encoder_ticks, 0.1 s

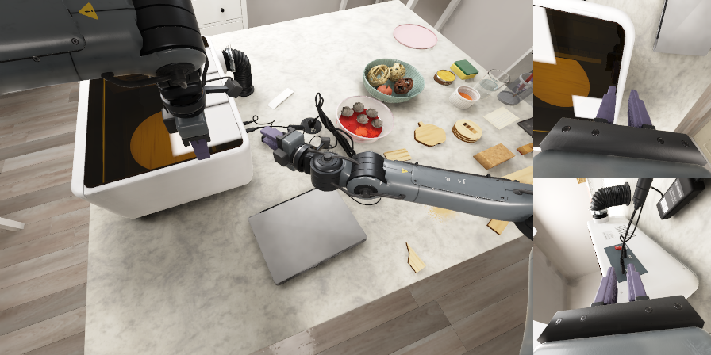R joints 85 45 -104 115 -1 -32 -1, 588 -15 190, 74 60 -32, -25 -19 -95, 21. L joints 133 17 -125 95 -73 40 -94, 496 137 266, -4 7 -100, -96 -29 2, 24. Torso joints 602. Base. Camera 223 -2 655, 45 -1 -89, -3 -100 0
3010,2555,867,3357,2041,1682,2038,21,3566,2243,629,3126,1215,2506,974,24,602,0,0,2048

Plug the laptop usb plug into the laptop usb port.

3098,2548,887,3358,1819,1715,2205,21,3568,2242,629,3125,1214,2508,972,24,600,0,0,2048
